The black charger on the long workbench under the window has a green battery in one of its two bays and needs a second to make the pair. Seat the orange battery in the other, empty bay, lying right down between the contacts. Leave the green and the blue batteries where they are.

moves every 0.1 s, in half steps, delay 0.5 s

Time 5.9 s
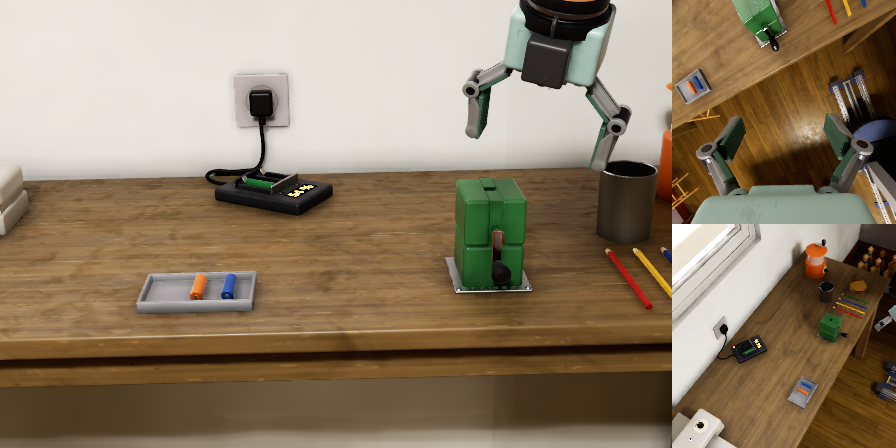C522 R540559439496593535591518462096e556509399

hold
B503500502
B510500505
B521500511
B532500517
B542500522
B550499526
B557497530
B562496533
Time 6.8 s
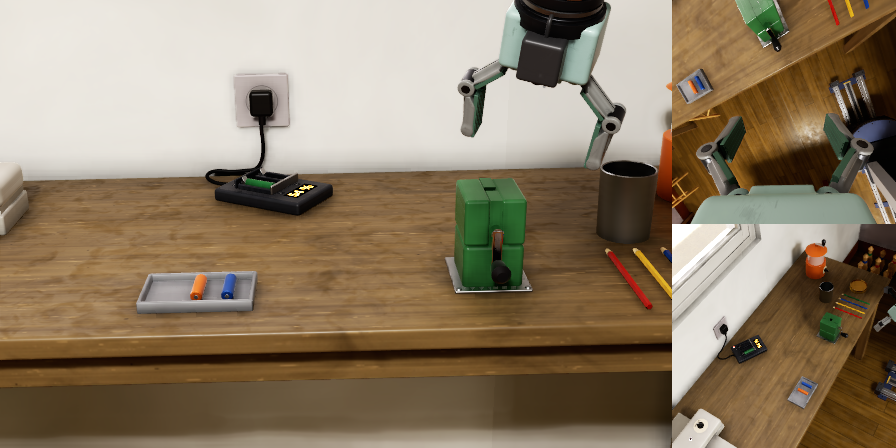C522 R537558442496593536591518463096e554509402

B566495535
B569492536
B569490537
B568489536
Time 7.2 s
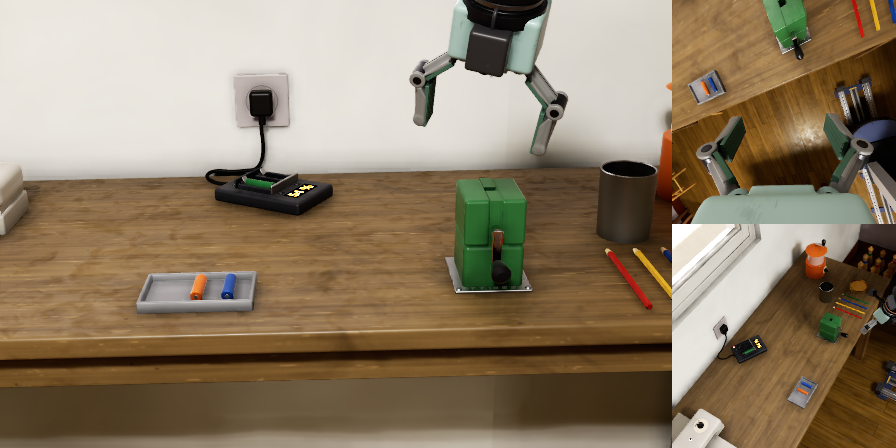C522 R528559453494593535593518469096e548509412

B564488535
B559487532
B552487529
B545488525
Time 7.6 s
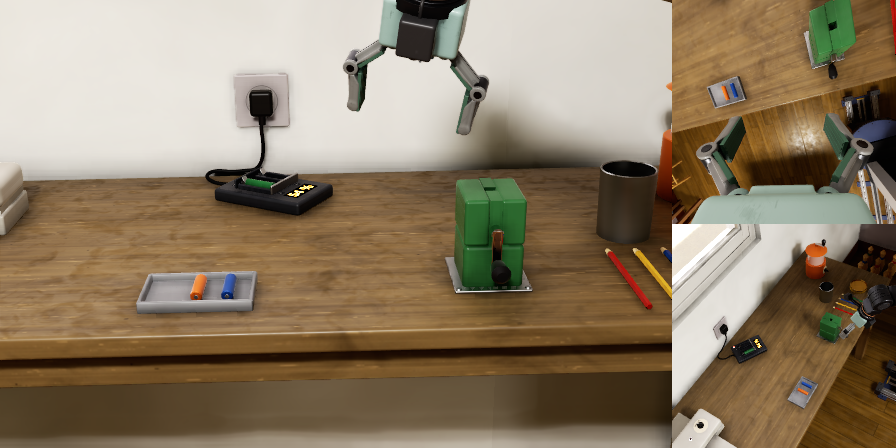C522 R513559470490593534596518478096e538509431

B536489520
B527491515
B517495509
hold
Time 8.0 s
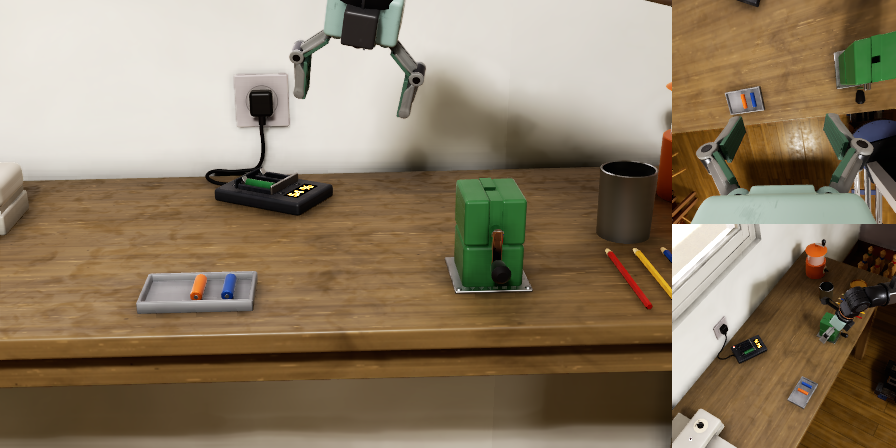C522 R500559485487593533598518488096e527509449

hold
hold
R493506499503500500500 B501499500
R483516497506500497490
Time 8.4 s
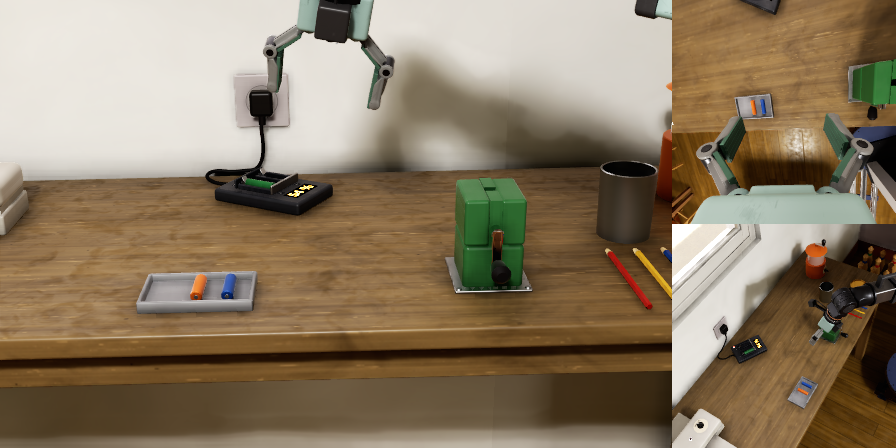C522 R493559493485593532598518494096e521509460

R467530493513500496500
R448546488518500493479
R432560483525500491500
R421572481530498490489
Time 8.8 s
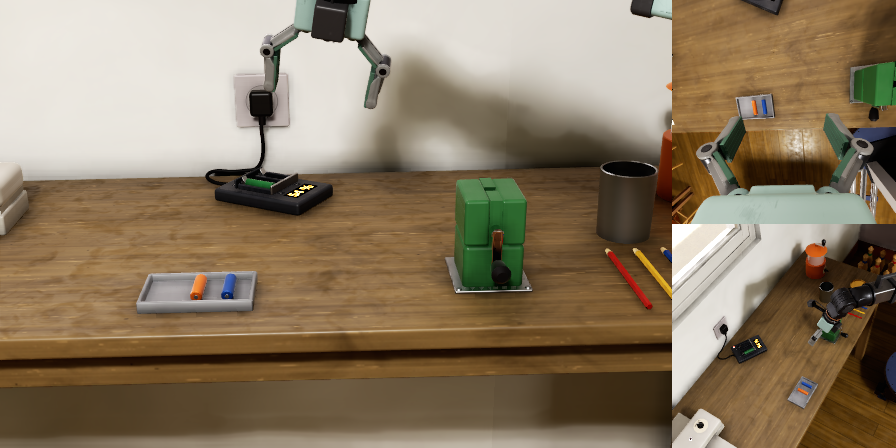C522 R492559493485593533598518494096e521509460

R414578479532498487500
R411580479534498486489
R409580478534498486500
R409582478532498487491
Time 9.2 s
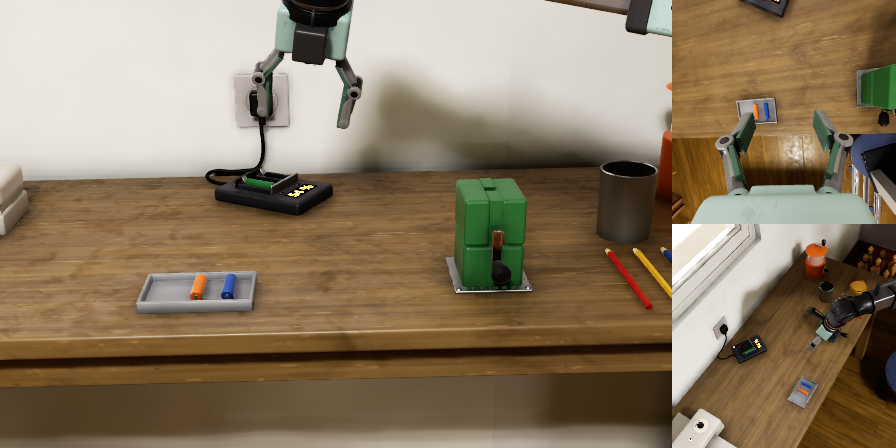C522 R487564492488591539599516495075e517513457

R414580479530498487500
R421576481524498490500
R435568483517500491500
R448556485511500494500
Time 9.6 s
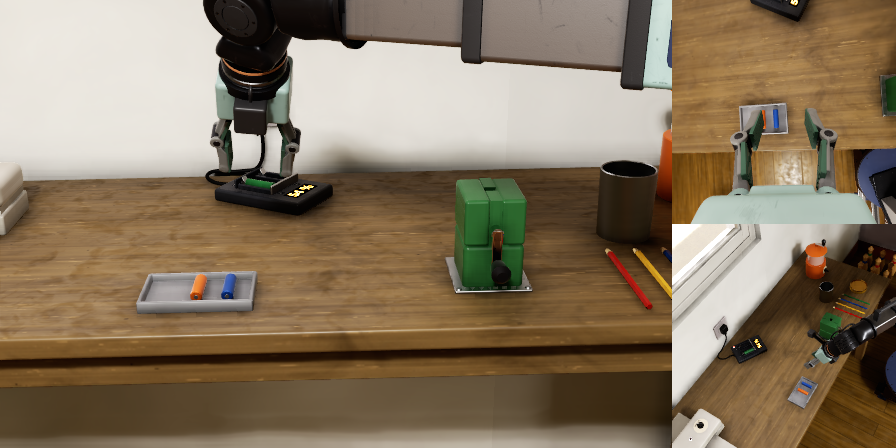C522 R473577489494583555600509498054e501527448

R465540490
R477526494
R489514497
hold
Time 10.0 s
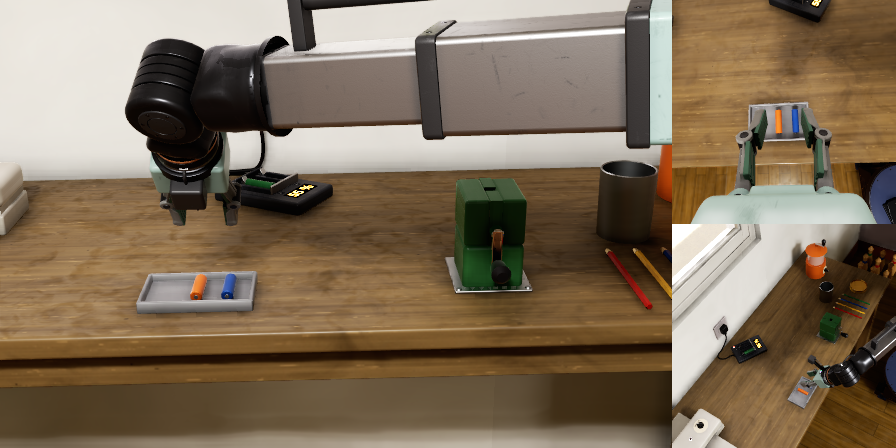C522 R458590485499573568600502500045e484544439

hold
hold
hold
hold
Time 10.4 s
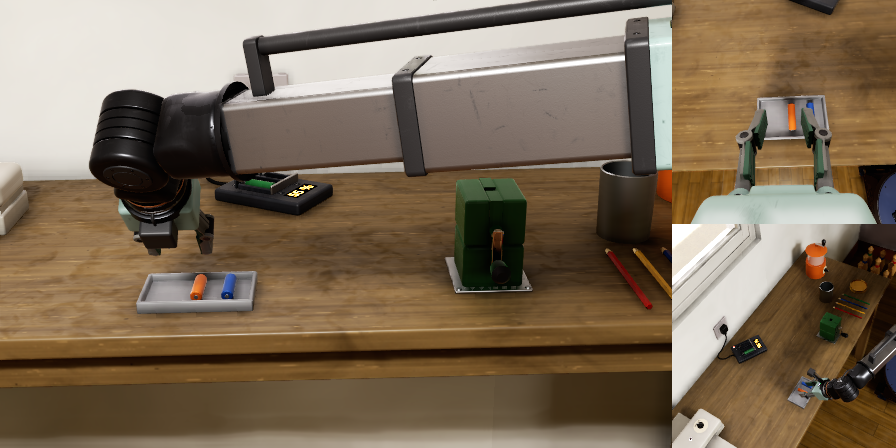C522 R452597483500570571600500500045e476553435

hold
R503506503500500500478
R507514507
R516526515
R520534520
R521538521
R516538518
R511536514
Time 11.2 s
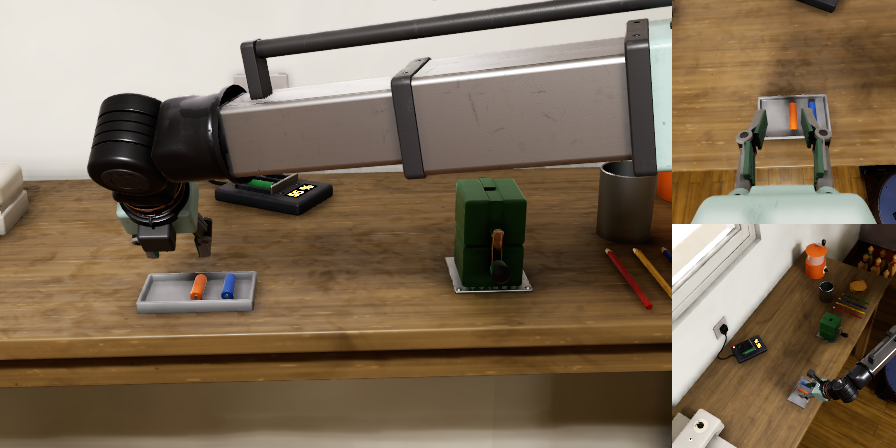C522 R452597483500571571600500500045e476553436

R506532511
R503524508
R500518506
hold
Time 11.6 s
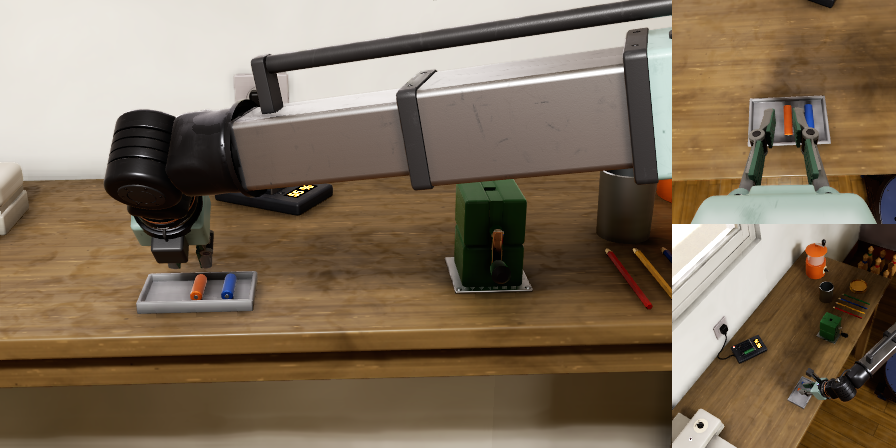C522 R455602486500571571600500500023e478558438

hold
hold
R500500500500500500477
hold
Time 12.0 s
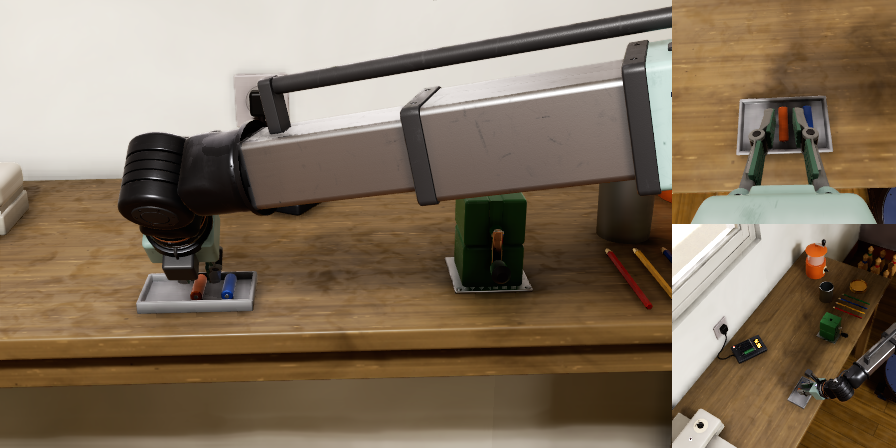C522 R456608489500571571600500500023e479563440

hold
hold
hold
hold
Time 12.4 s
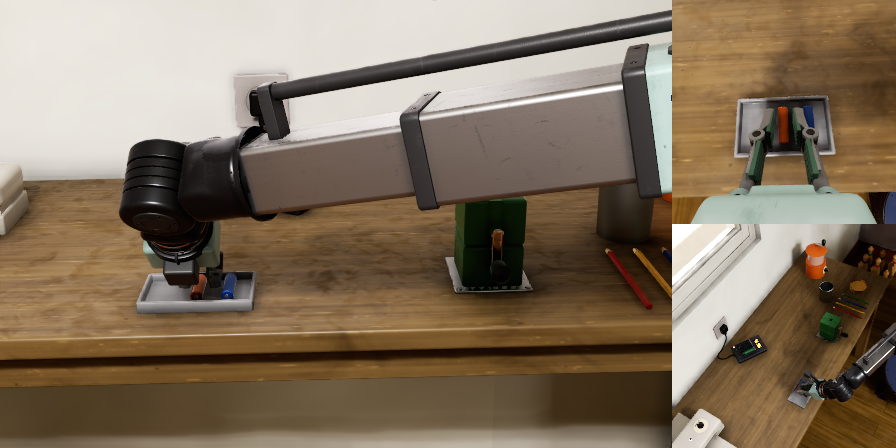C522 R456609489500571571600500500023e479564440

hold
hold
hold
hold
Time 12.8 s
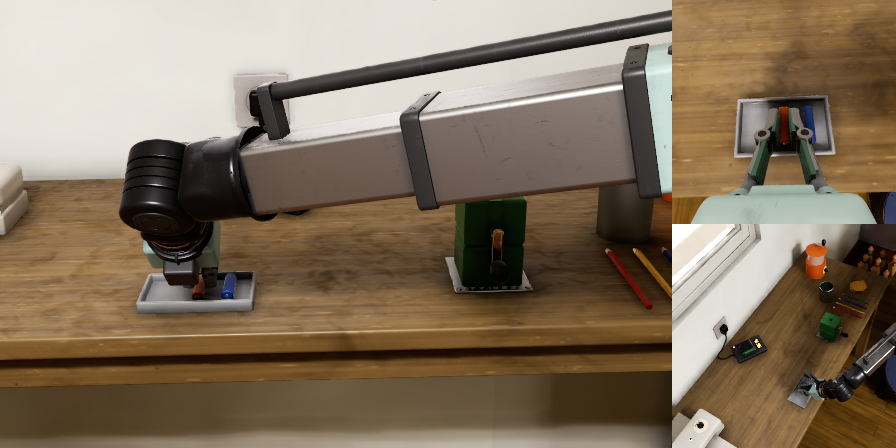C522 R456609489500571571600500500012e479564440

hold
R499500499
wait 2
R500494500
R501488501
R503474506499504507500
R503464511499512516500
R504454524497524531500
R506448534496536547500
R509448545493548561500
R510450552492558571500
R512458559489564576500
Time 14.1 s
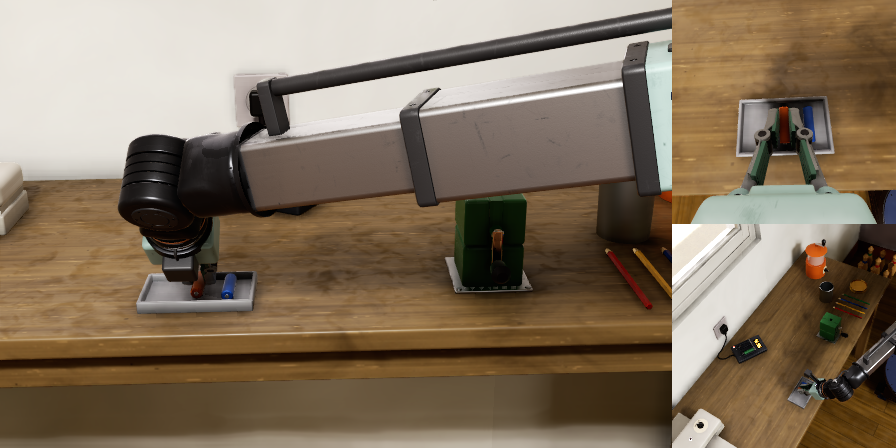C522 R456608489500571571600501499012e479562440

R512468559486566579500
R512480559483568579500
R512488559481568579500
R510496558479570581500
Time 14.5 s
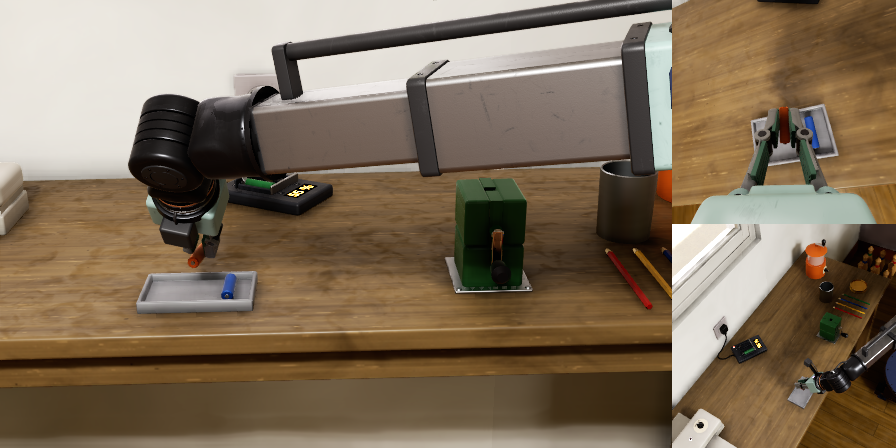C522 R457598495495572569593528477012e484552447

R512498559478570579500
R512498557475572579500
R513498558474572578500
R512500557471574578500
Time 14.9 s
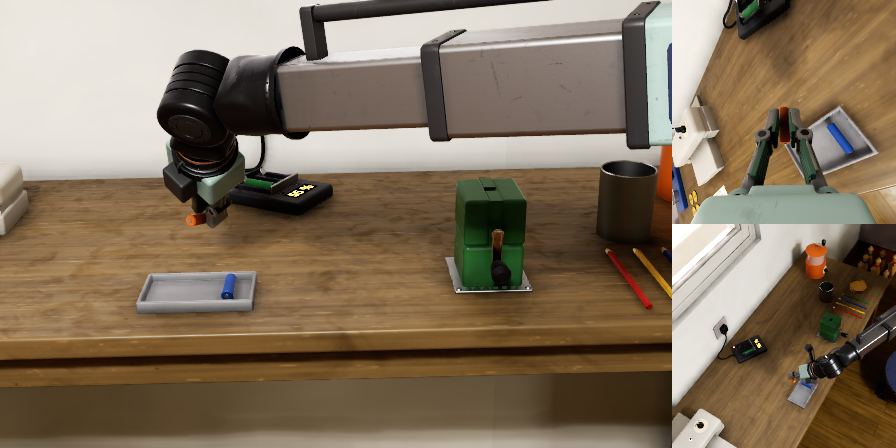C522 R459594503489574567564557448012e488548455

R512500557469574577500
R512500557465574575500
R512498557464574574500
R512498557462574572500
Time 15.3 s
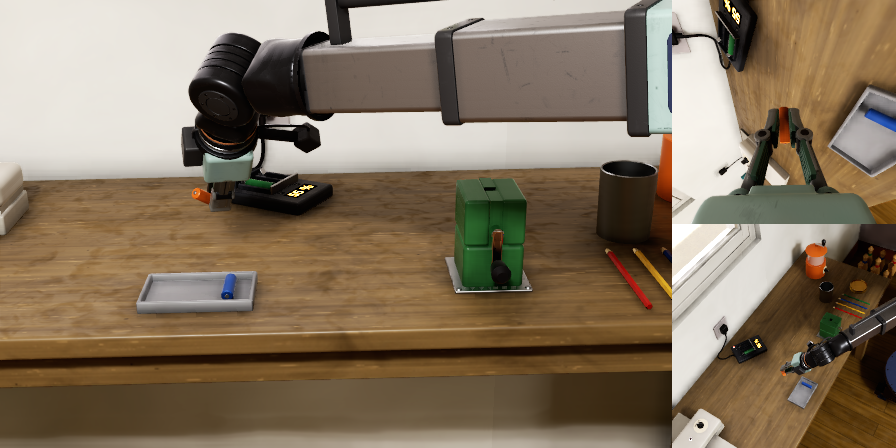C522 R461593513481575563508565425012e493547465

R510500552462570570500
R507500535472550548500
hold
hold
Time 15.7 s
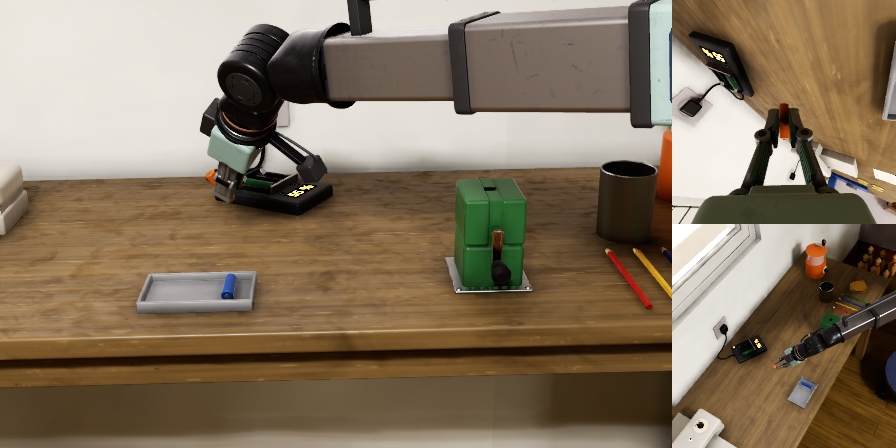C522 R463593523474576560450542424000e498547475

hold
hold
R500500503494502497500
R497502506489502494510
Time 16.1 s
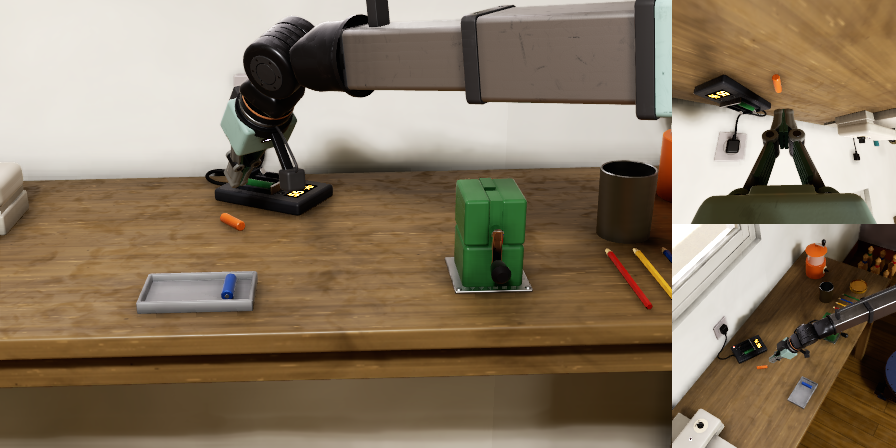C522 R465593531467576555415501447000e503547484

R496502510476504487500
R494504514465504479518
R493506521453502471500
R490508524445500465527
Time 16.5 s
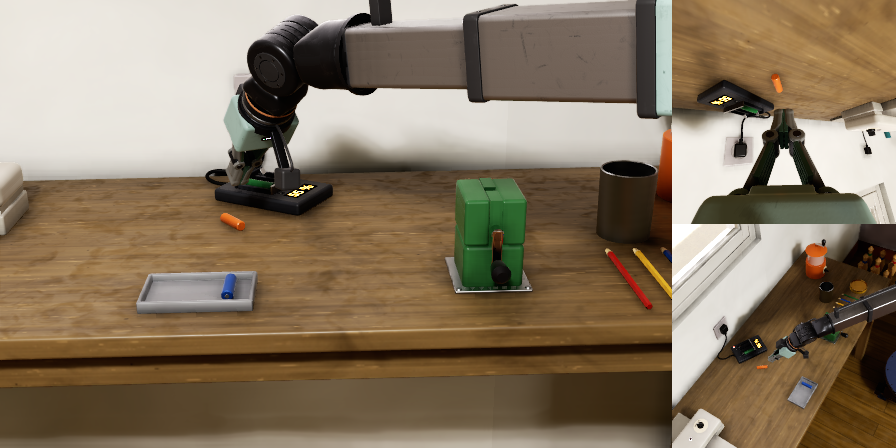C522 R465593532466577555413497451000e503546485

R489504526442498462500
R490504524439494459536
R492502526439490459500
R492502526439488462507
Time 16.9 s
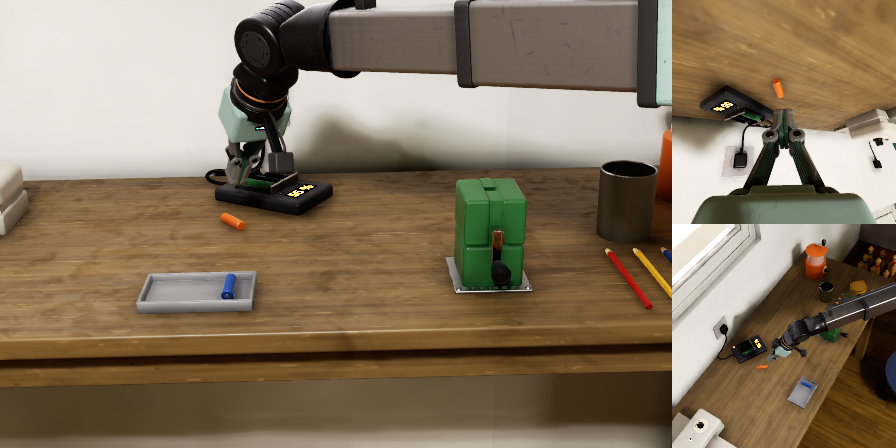C522 R464593534474586544412497453000e500543491

R490508524442486465500
R492514526449486469500
R493524524459488476500
R492528520472492483500
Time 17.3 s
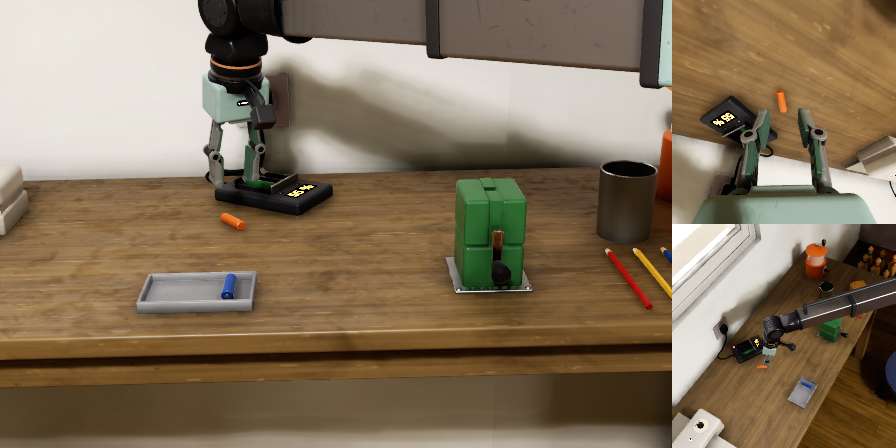C522 R463594538494599513412501452036e487537511

R494528514484496490500
R497524509491498494500
R499516504
hold
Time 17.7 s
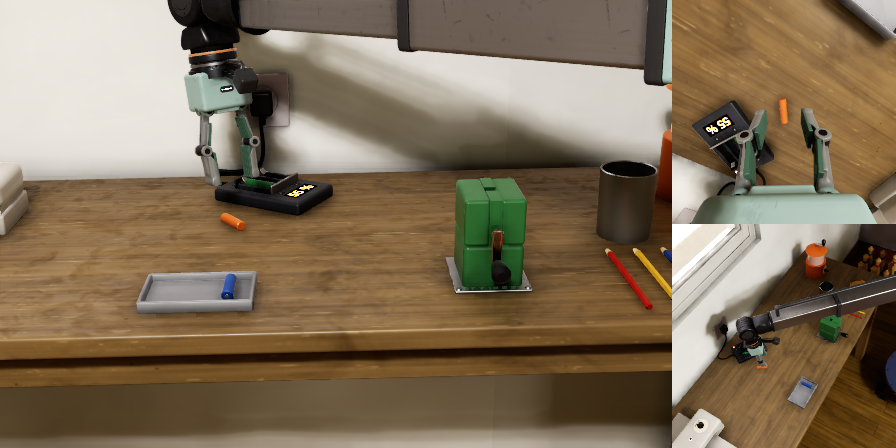C522 R461596542515597479417501444044e470540537

R499504501
hold
hold
hold
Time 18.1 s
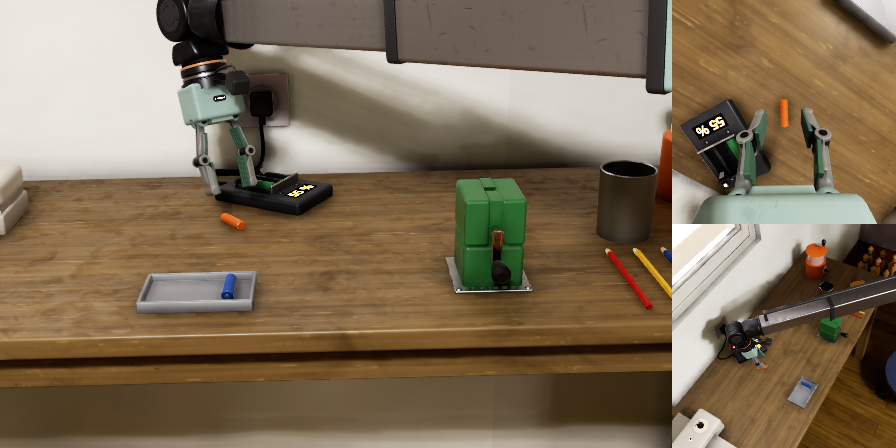C522 R460600544520594472418500443044e467544542

hold
hold
hold
R501500501
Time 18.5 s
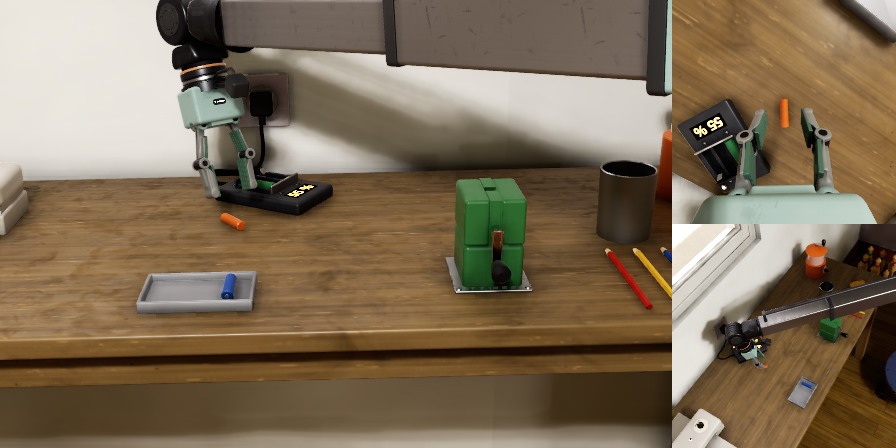C522 R460601544520594472418500443044e467546543

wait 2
R501508499500500500482
R504516496
R504530493
R506538491
R506542491
R506540494
R504530496
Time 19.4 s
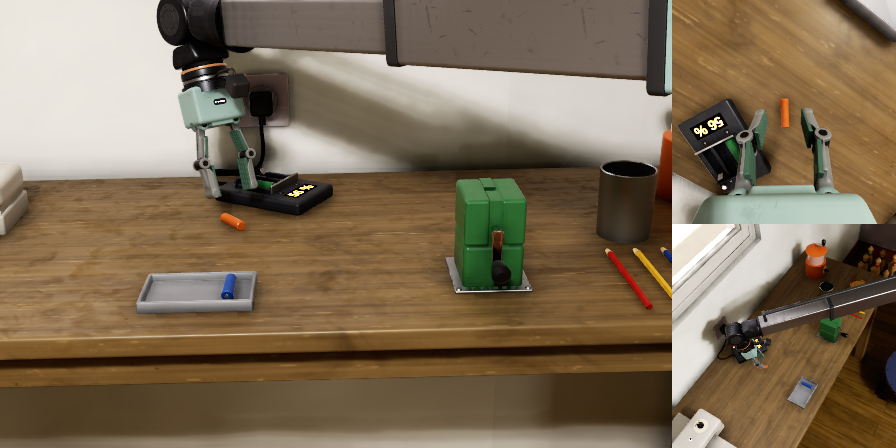C522 R460601545520594472418500443044e467546543

R501520499
R501510499
R500506500
hold
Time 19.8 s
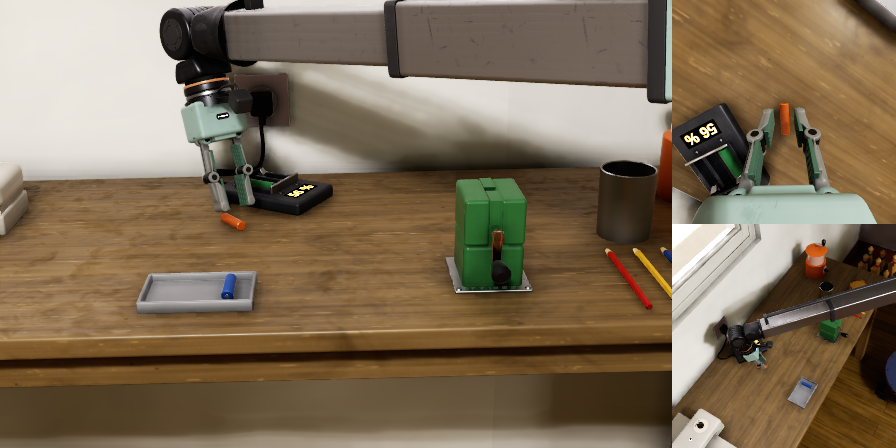C522 R461607543520594472418500443026e468551542

R500500500500498500474
R500500500
hold
hold
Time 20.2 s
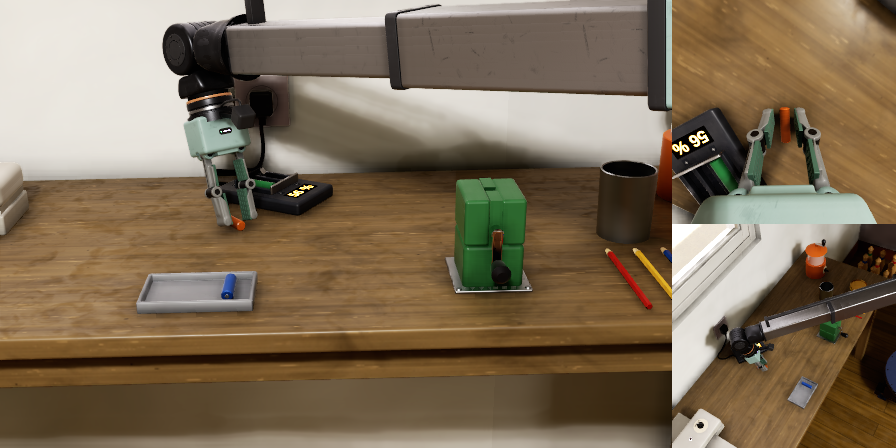C522 R462611543520594472418500443026e468555541

hold
hold
hold
hold
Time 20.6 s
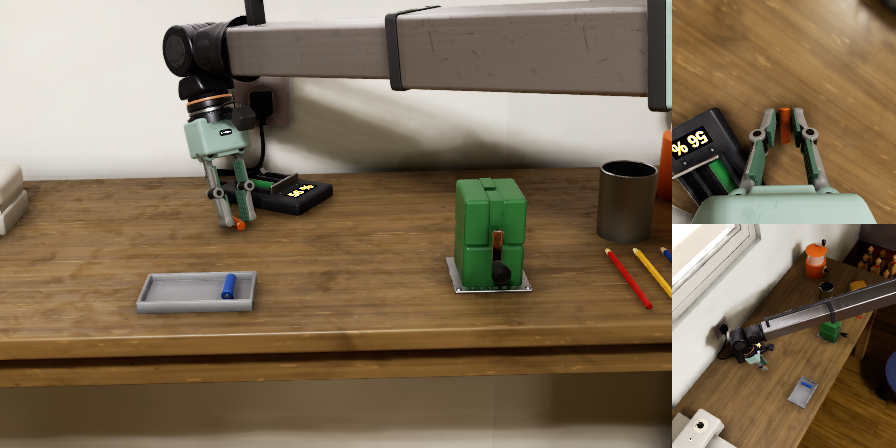C522 R462611543520594472419500442014e468555541

R500494500
R500488500501502501500
R501474504503508500500
R503464508507518499500
R504456518513536499500
R507452524517554497500
R510454532523572497500
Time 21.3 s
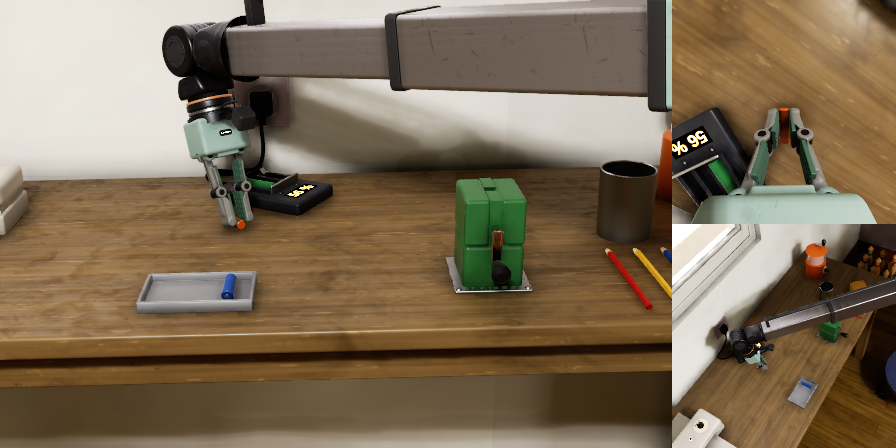C522 R462611543520594472419500442013e468554541

R512456537525582497500
R512462540524590498500
R512470540523592500500
R512480540521594501500
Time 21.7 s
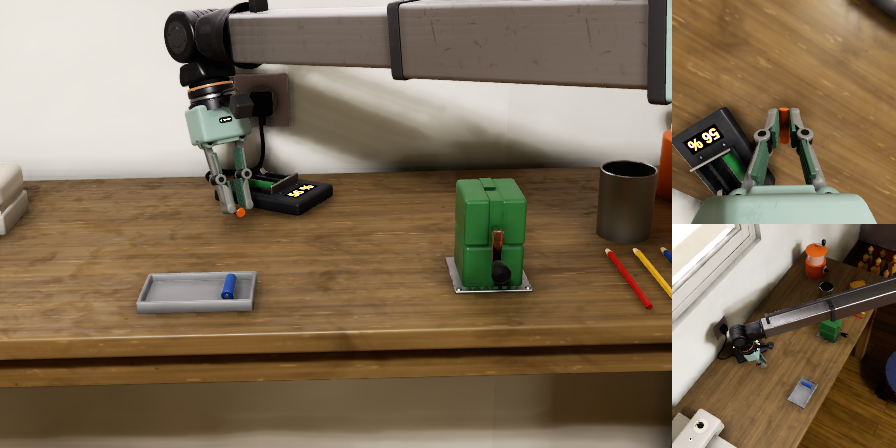C522 R462605545517595474412503453013e471548542

R510486538518596504500
R510490535517596506500
R510494535514596508500
R510496535511596511500
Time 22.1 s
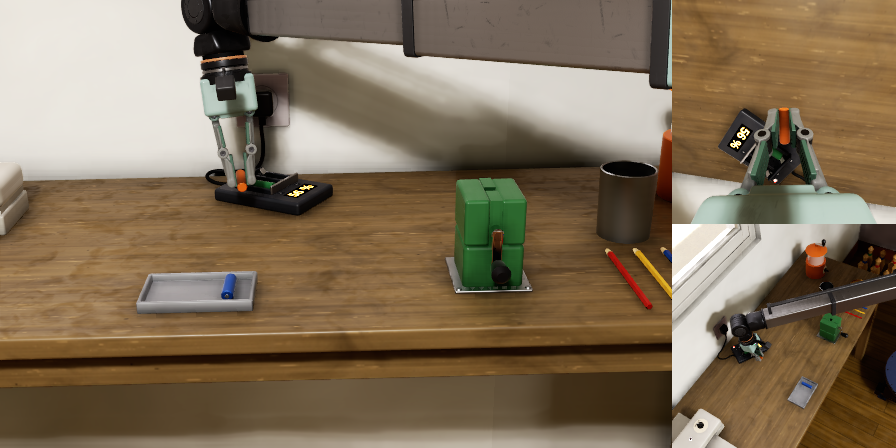C522 R464599550509598480401508492013e476542543

R510496535510596513500
R510494535507596516500
R510494535506596517500
R509494534503596520500
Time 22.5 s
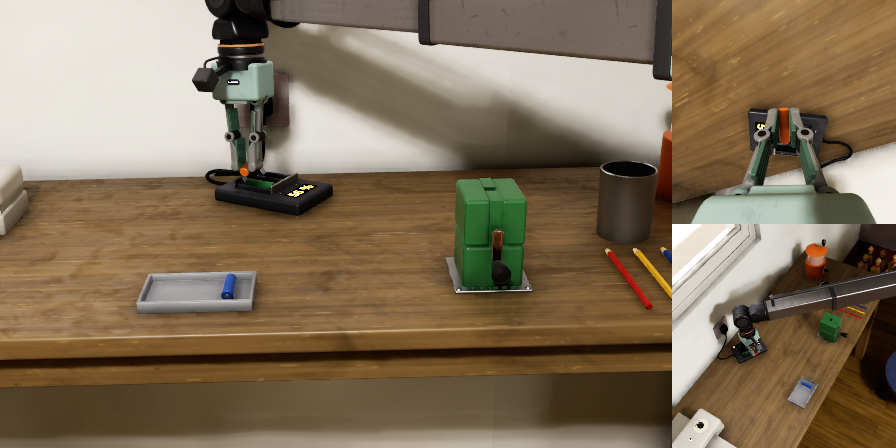C522 R466596556499599489411504546013e483538544

R510494535500594523500
R510496535497594525500
R512496537494592525500
R512502537493584524500
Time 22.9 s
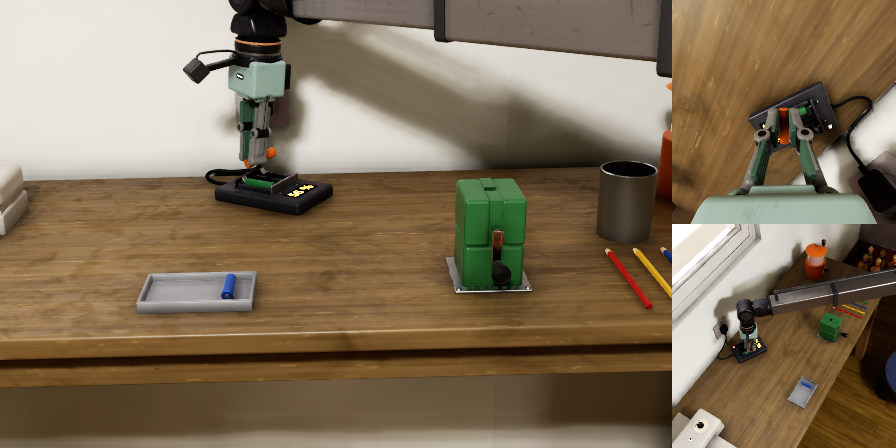C522 R467595563488599500454495589013e491537544

R510508538494572523500
R512518540496552516500
R512524537497532511500
R510524530499516504500
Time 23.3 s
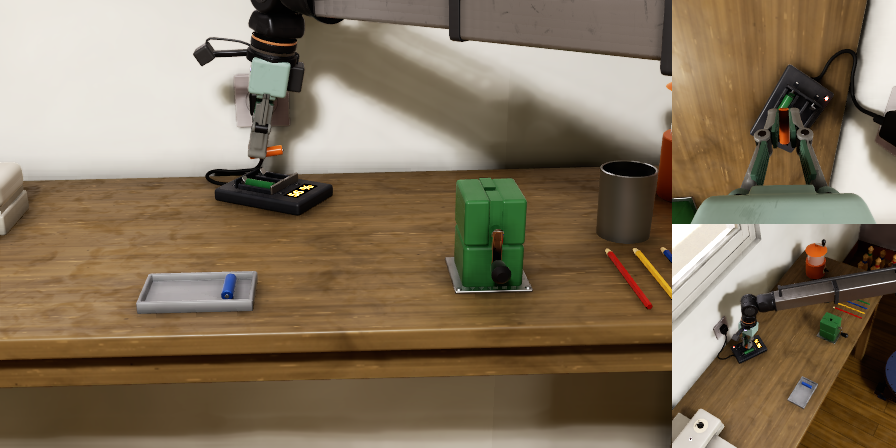C522 R469594569477597509508493599013e499538544

R507520521
hold
hold
hold
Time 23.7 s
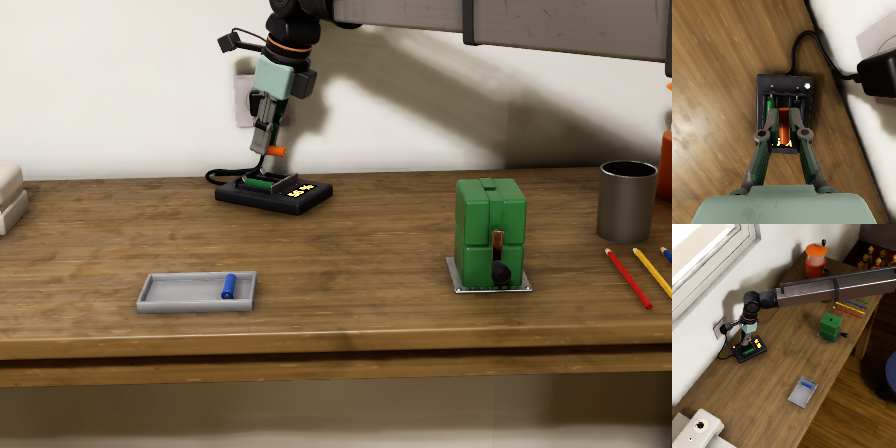C522 R471595574471594516544498590013e502540545

hold
R500500500
hold
hold
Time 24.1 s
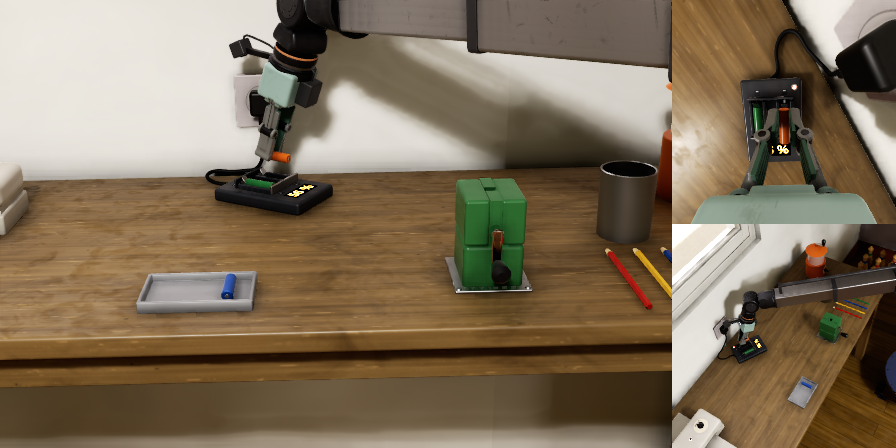C522 R472599578471594517550500586013e504543549

R500508500
R500514500
R500520500
R500522500
R500522500
R500522500
R500518500
R500514500
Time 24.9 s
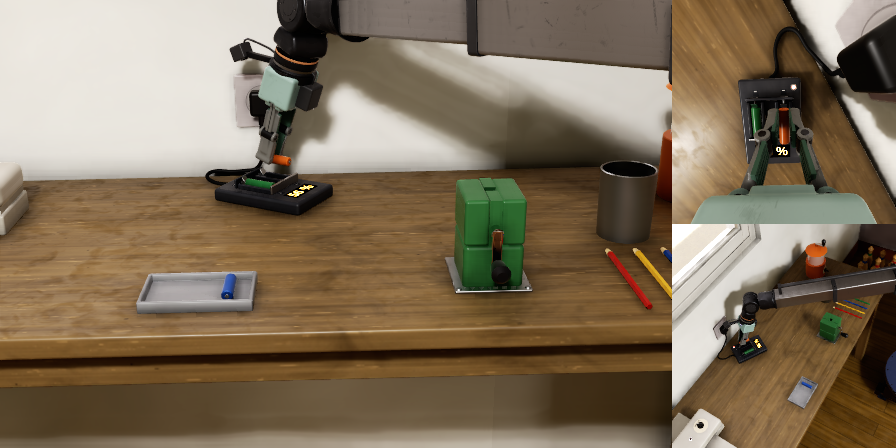C522 R472600579471594517550500587013e504544549

hold
hold
R499506501
hold
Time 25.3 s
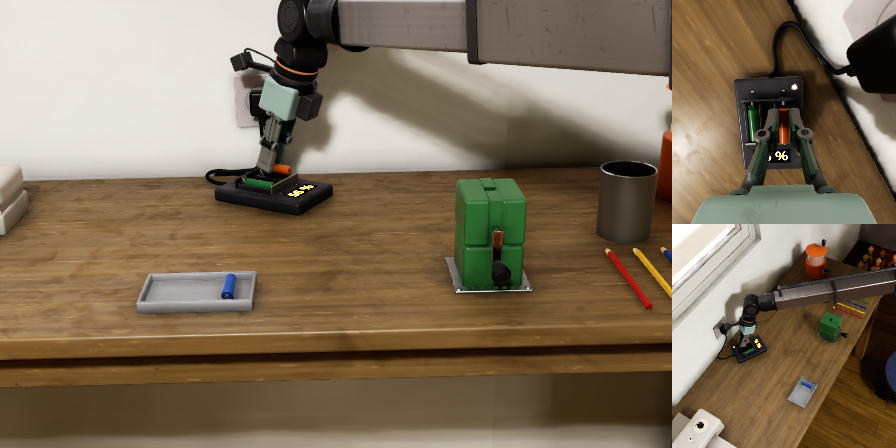C522 R472604579471594517550500587013e504547549

hold
R499504501500500500510
R499504501500500500507
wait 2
R500498500
